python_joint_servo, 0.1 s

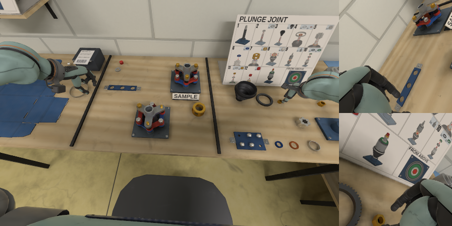R joints 69 82 -88 85 66 -48 92, 551 -506 35, 1 1 -100, 83 -56 0, 15, tips 12 20 105, 13 59 105, 6 36 62. L joints 55 99 -54 124 89 -49 43, 461 320 162, 1 0 -100, -94 35 -1, 16, tips 13 -19 104, 13 -59 105, 5 -36 62. Torso joints 231. Base. Camera 139 4 540, 51 4 -86, 6 -100 -1
right.servo_j([1.196, 1.438, -1.541, 1.488, 1.149, -0.836, 1.611])
right.gripper.move(0.015)
right.move_thumb(0.012, 0.020, 0.105)
right.move_index(0.013, 0.059, 0.105)
right.move_middle(0.006, 0.036, 0.062)
left.servo_j([0.952, 1.725, -0.940, 2.160, 1.548, -0.856, 0.756])
left.gripper.move(0.016)
left.move_thumb(0.013, -0.019, 0.104)
left.move_index(0.013, -0.059, 0.105)
left.move_middle(0.005, -0.036, 0.062)
torso.move(0.231)
base.move(0.000, 0.000, 0.000)

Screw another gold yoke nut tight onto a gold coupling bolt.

right.servo_j([1.204, 1.411, -1.534, 1.484, 1.163, -0.957, 1.768])
right.gripper.move(0.016)
right.move_index(0.013, 0.060, 0.105)
right.move_middle(0.006, 0.036, 0.061)
left.move_thumb(0.013, -0.019, 0.105)
